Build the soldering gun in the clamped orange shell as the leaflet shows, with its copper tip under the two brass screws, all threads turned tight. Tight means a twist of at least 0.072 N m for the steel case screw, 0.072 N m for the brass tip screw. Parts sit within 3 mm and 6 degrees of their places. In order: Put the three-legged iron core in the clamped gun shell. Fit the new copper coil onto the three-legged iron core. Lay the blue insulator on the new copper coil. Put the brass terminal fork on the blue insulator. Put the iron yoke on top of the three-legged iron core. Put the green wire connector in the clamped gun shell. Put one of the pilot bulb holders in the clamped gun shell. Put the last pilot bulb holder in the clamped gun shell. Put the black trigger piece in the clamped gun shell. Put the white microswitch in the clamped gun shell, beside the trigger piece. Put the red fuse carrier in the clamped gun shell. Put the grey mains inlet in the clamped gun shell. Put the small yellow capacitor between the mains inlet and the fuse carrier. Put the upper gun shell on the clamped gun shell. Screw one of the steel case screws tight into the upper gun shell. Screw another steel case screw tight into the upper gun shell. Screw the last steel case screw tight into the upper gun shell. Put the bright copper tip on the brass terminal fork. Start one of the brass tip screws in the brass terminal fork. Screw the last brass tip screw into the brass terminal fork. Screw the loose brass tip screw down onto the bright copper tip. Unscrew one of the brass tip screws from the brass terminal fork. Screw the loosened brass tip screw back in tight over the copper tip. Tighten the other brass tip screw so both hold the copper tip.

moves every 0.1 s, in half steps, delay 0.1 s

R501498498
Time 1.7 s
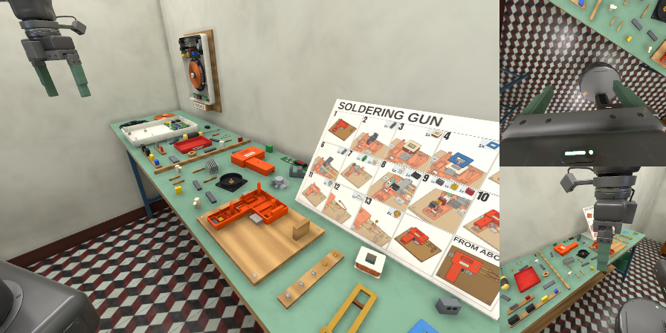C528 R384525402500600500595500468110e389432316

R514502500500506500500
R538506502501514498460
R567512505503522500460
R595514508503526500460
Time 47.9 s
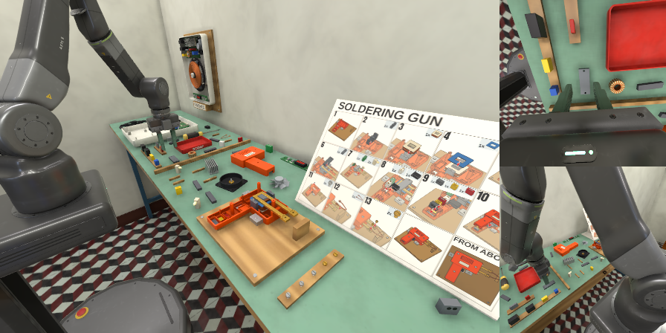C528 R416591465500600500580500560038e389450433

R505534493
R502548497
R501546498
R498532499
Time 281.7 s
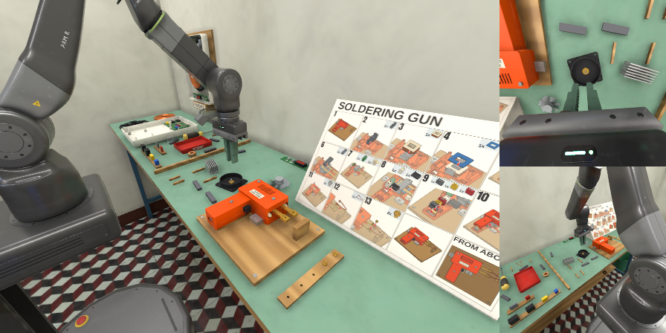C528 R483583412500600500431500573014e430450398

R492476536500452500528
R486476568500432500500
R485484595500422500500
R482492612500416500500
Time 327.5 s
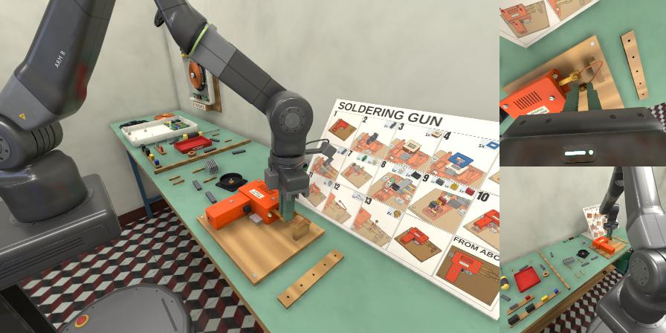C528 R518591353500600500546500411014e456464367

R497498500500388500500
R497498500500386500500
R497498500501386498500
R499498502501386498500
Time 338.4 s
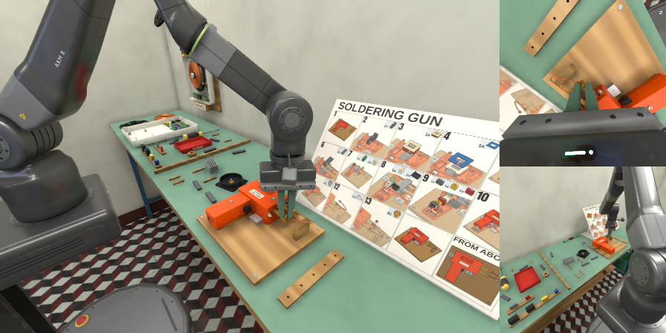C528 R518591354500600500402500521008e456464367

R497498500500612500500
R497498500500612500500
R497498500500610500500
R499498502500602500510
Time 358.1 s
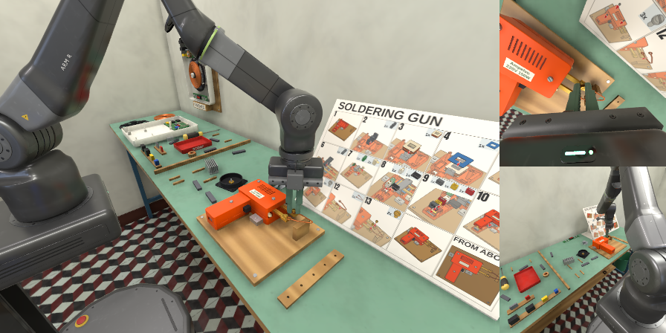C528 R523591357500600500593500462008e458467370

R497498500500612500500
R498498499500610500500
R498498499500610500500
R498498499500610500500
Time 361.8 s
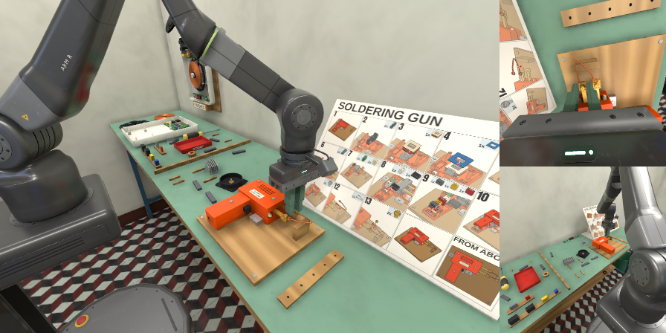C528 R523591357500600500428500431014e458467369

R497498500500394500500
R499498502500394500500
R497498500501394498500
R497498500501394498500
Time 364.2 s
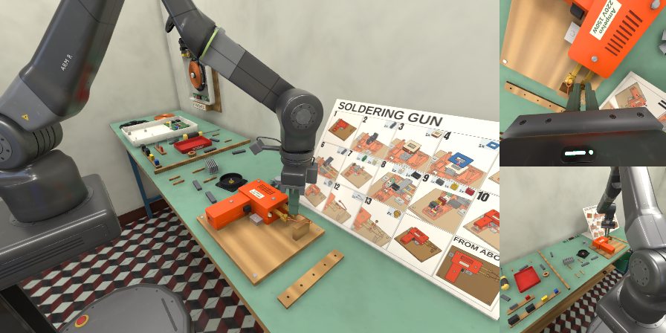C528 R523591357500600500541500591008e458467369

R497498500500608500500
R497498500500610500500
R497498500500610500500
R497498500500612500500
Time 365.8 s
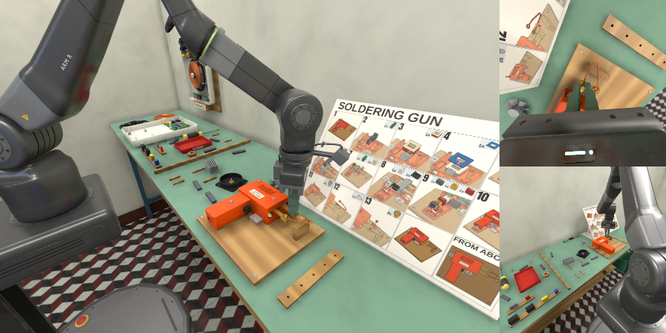C528 R523591357500600500450500414008e458467370

R497498500500612500500
R497498500500610500500
R497498500500610500500
R497498500500612500500
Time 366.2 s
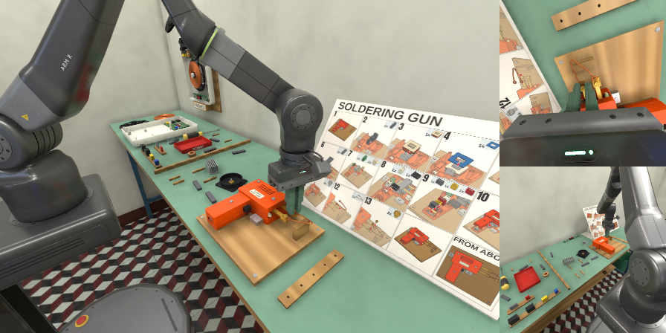C528 R523591357500600500403500478008e458467369

R497498500500612500500
R497498500500610500500
R499498502500610500500
R499498502500612500500
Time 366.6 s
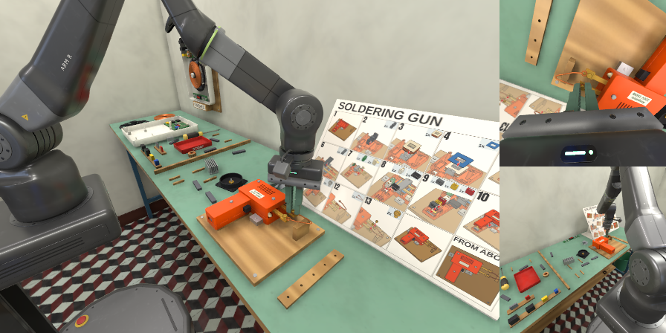C528 R523591357500600500417499556008e458467369

R497498500500612500500
R497498500498604499510
R498496499498566499506
R497498500500524500500
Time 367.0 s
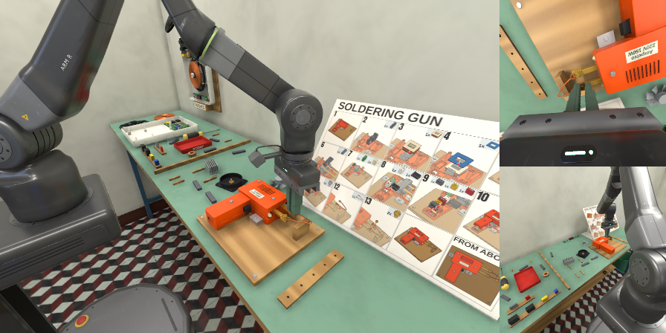C528 R523591357500600500471500596008e458467370

R497498500
R497498500500500500500
hold
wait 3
R497498500500456500500
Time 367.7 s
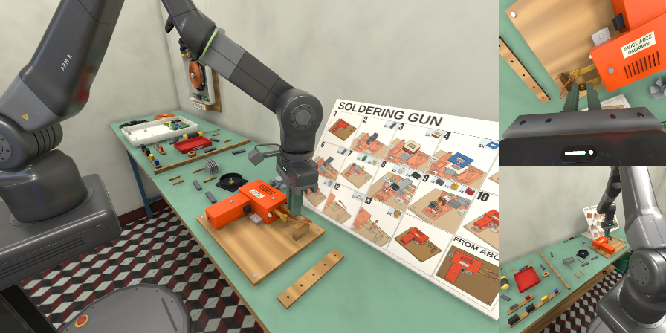C528 R523591357500600500473500596014e458467369

R497498500500414500500
R497498500500396500500
R497498500500394500500
R497498500500392500500
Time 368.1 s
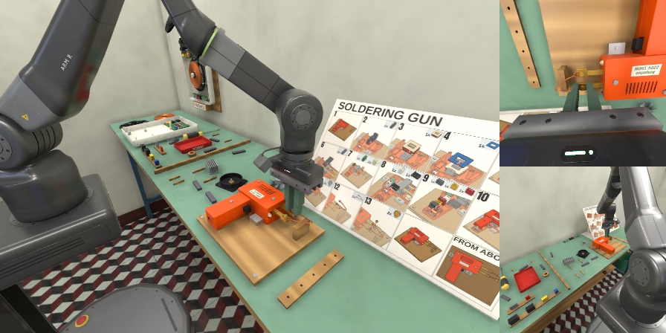C528 R523591357500600500424500565014e458467370

R497498500500394500500
R498498499500394500500
R498498499500394500500
R497498500500394500500
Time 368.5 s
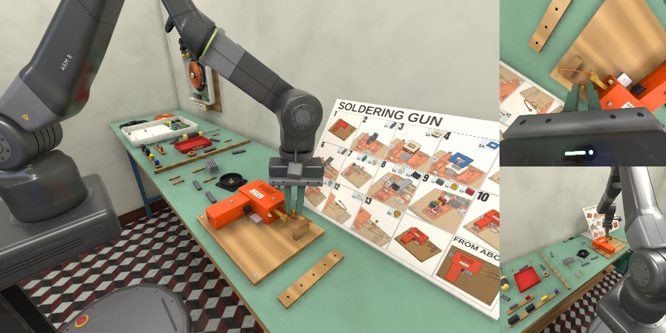C528 R523591357500600500400500492014e458467370

R497498500500394500500
R497498500500394500500
R497498500500394500500
R497498500500392500500
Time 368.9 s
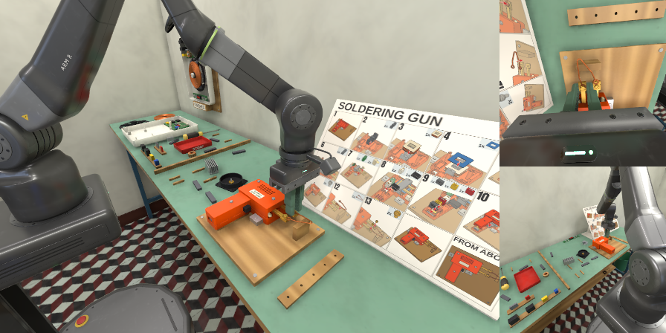C528 R523591357500600500435500424014e458467370

R499496502500392500500
R497498500500394500500
R497498500500394500500
R498498499500394500500
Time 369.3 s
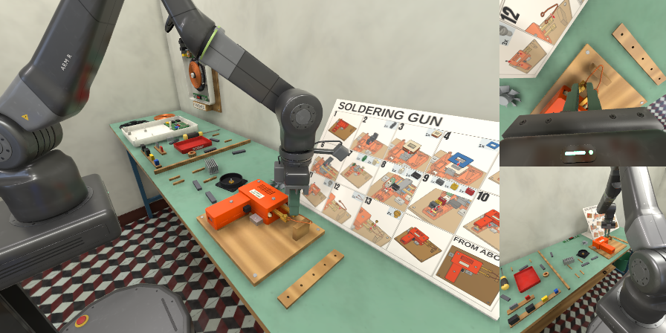C528 R523591357500600500508500400014e458467370

R498498499500394500500
R497498500500394500500
R497498500500394500500
R497498500500394500500
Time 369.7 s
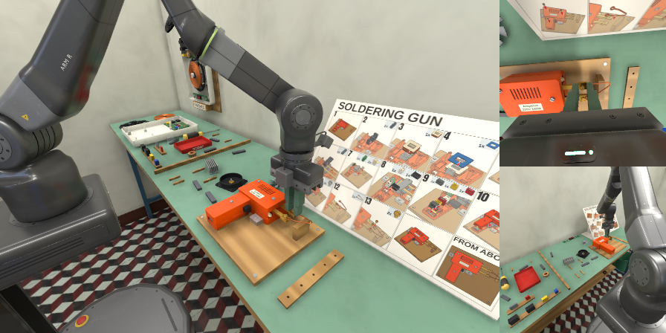C528 R523591357500600500576500435014e458467369

R497498500500394500500
R499498502500394500500
R499498502500394500500
R497498500501394498500
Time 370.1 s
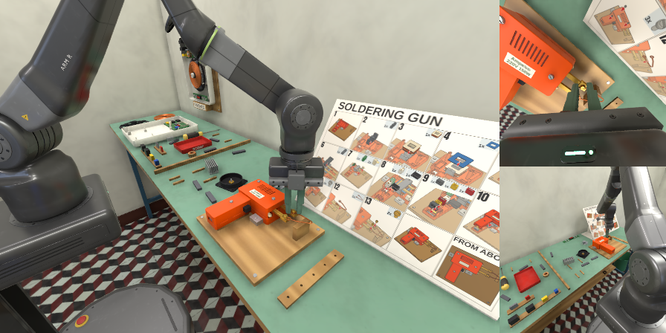C528 R523591357500600500600500507014e458467370

R497498500501392498500
R497498500500392500500
R497498500498394499500
R497498500500394500500
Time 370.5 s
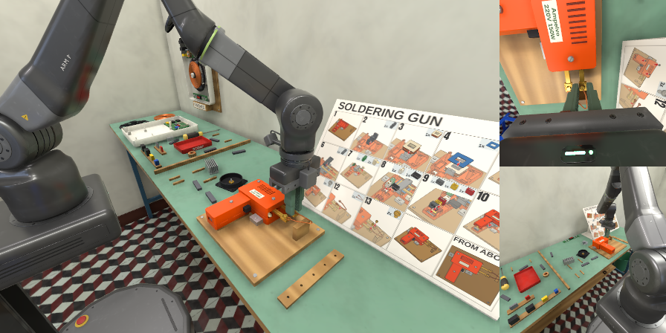C528 R523591357500600500566500575014e458467370

R497496500500402500486
R498498499500440500500
R498498499501482498500
R497498500501514498500
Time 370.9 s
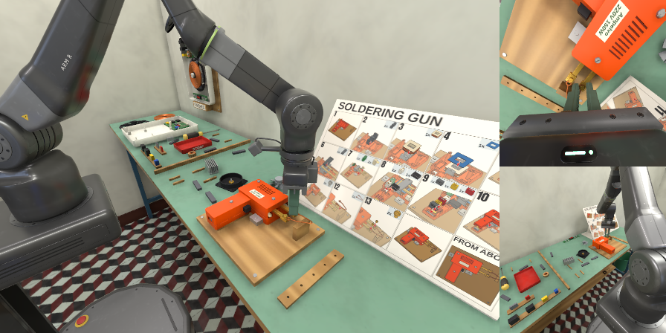C528 R523591357500600500516500599008e458467369

R497498500500536500500
R497498500500566500500
R499498502500594500500
R497498500500608500500
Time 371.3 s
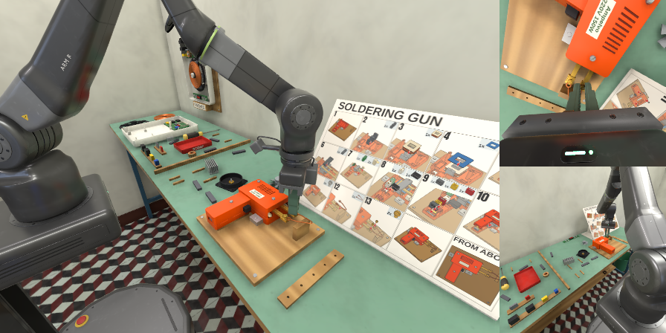C528 R523591357500600500550500587008e458467369

R497498500500612500500
R497498500500612500500
R497498500500610500500
R497498500500610500500
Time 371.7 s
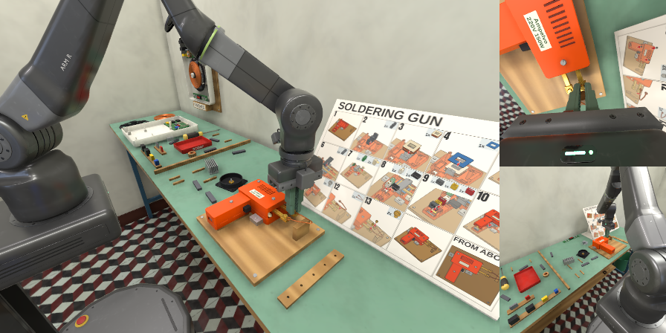C528 R523591357500600500597500523008e458467369

R497498500500612500500
R497498500500612500500
R497498500500610500500
R497498500500610500500
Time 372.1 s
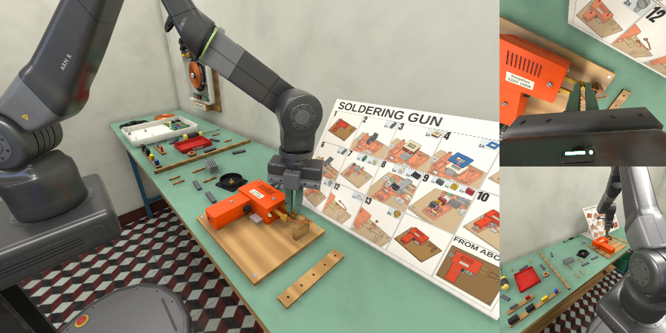C528 R523591357500600500584500445008e458466369

R497498500500610500500
R497498500500612500500
R497498500500612500500
R497498500500610500500
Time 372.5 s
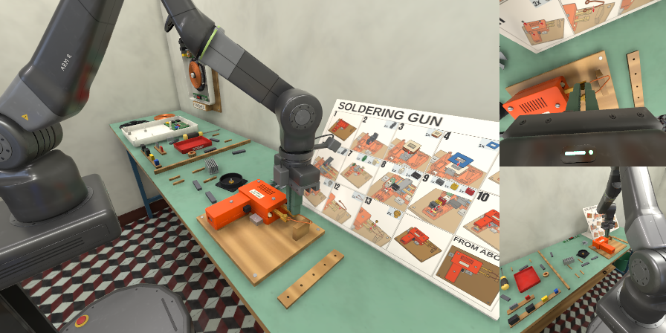C528 R523591357500600500518500402008e458466370

R497498500500610500500
R497498500500612500500
R497498500500612500500
R497498500500610500500
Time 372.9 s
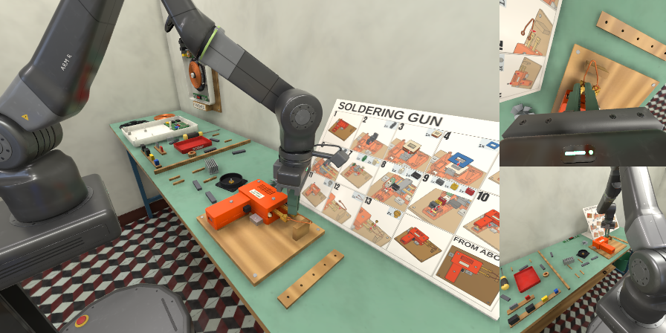C528 R523591357500600500440500420008e458467370

R499498502500610500500
R500498500500612500500
R498498499500612500500
R497498500500610500500
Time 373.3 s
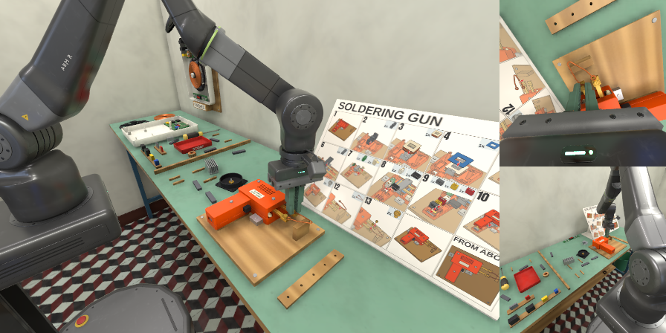C528 R523591357499600500401499488008e458467369

R497498500500610500500
R497498500500612500500
R497498500498612499500
R497496500498610499500
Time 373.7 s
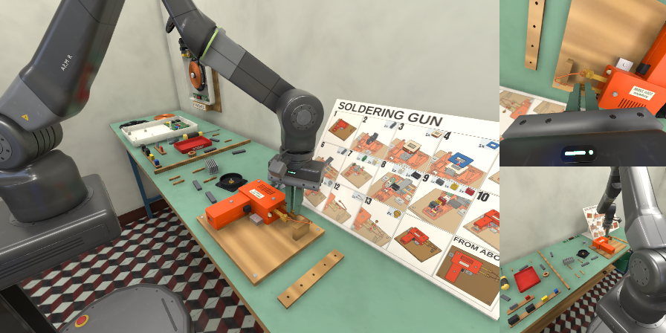C528 R523591357499600500424499564008e458467369

R499498502500602500510
R497498500501566498506
R498498499500526500500
hold
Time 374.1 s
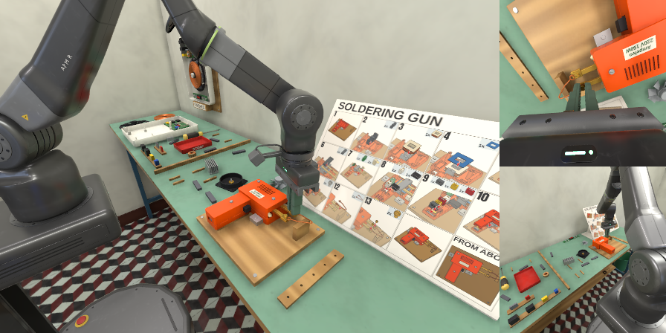C528 R523591357500600500473500596008e458467369

R497498500500500500500
hold
hold
hold
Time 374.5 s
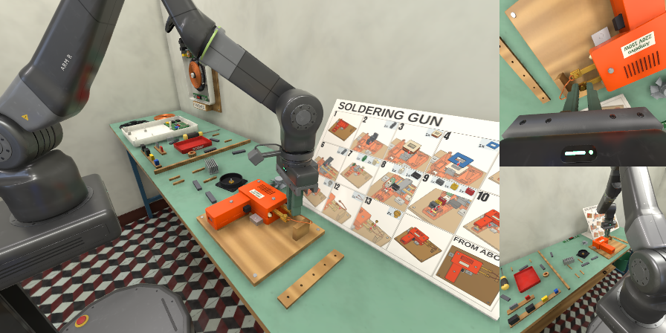C528 R523591357500600500473500596014e458467369

hold
R497498500500456500500
R497498500500412500500
R499498502500394500500
R499498502500394500500
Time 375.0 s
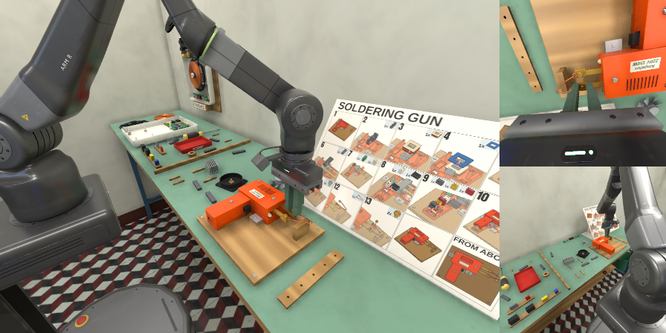C528 R523591357499600500430500571014e458467370

R497498500501394498500
R498498499501392498500
R498498499500392500500
R497498500500394500500
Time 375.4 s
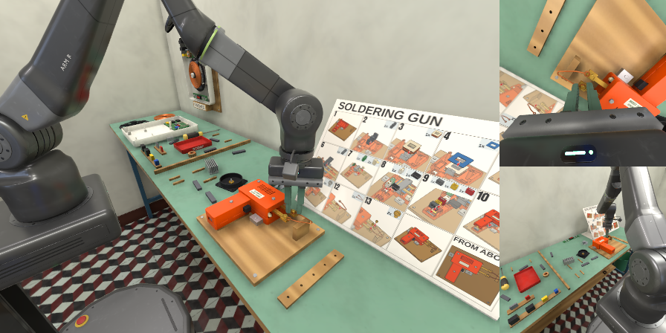C528 R523591357500600500400500501014e458467369

R497498500500394500500
R497498500500392500500
R497498500500392500500
R497498500500392500500
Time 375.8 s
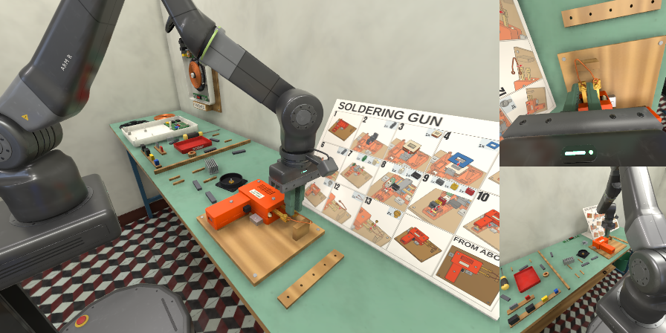C528 R523591357500600500429500430014e458467369

R497498500500394500500
R497498500500394500500
R497498500500392500500
R498498499500392500500
